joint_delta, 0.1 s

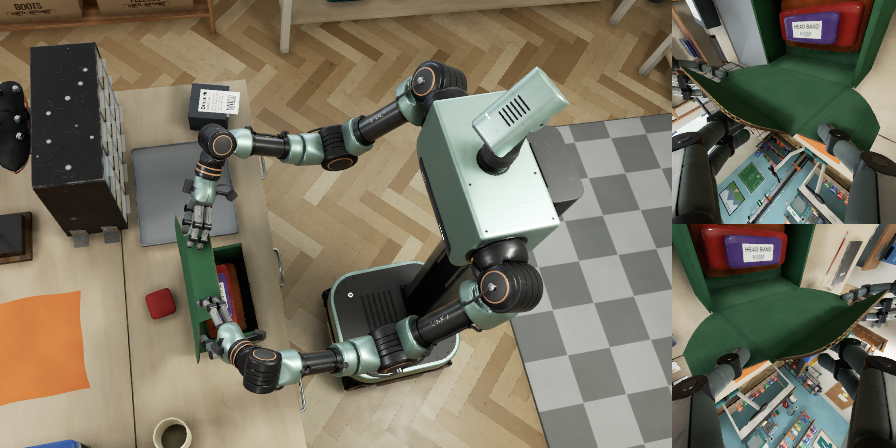R joints 33 4 83 47 -84 -84, 666 -107 241, 42 68 -61, -21 72 66, 76, tips 0 -46 146, 12 48 147, -12 45 146. L joints 33 4 83 47 -84 -84, 665 109 241, 42 -68 -61, 20 72 -67, 75, tips 0 46 146, 12 -48 146, -12 -45 147. Torso joints 859. Base. Camera 616 490 1652, -19 -36 -91, -97 23 11

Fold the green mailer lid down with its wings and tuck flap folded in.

R461474566398512449499t500499500i500495500m500500500 L459475567398515454499t500501500i500504500m500500500 B500500500
